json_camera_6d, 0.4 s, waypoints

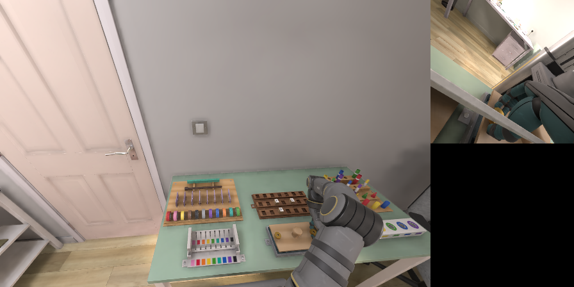R 431 388 628, 0 85 53, -17 53 -83, 24, tips 11 19 104, 19 56 106, 3 55 105. Base. Camera 723, 0 -85 -53
{"arm": {"position": [0.431, 0.388, 0.628], "rotation": [0.985, 0.090, -0.148, -0.174, 0.526, -0.833], "gripper": 0.024, "thumb": [0.011, 0.019, 0.104], "index": [0.019, 0.056, 0.106], "middle": [0.003, 0.055, 0.105]}, "base": [0.000, 0.000, 0.000]}

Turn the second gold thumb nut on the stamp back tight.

{"arm": {"position": [0.431, 0.388, 0.627], "rotation": [0.821, -0.305, 0.482, 0.571, 0.440, -0.694], "gripper": 0.034, "thumb": [0.012, 0.017, 0.105], "index": [0.018, 0.063, 0.106], "middle": [0.003, 0.063, 0.105]}, "base": [0.000, 0.000, 0.000]}
